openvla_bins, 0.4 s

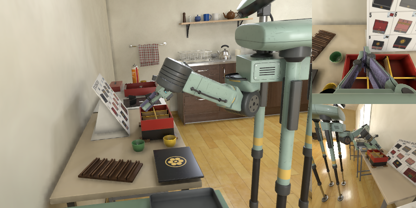R -50 14 1181, -73 67 12, -9 -26 96, 0. Base. Camera 1290, -7 -96 -28

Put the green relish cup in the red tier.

117 137 84 133 144 73 0 128 128 128
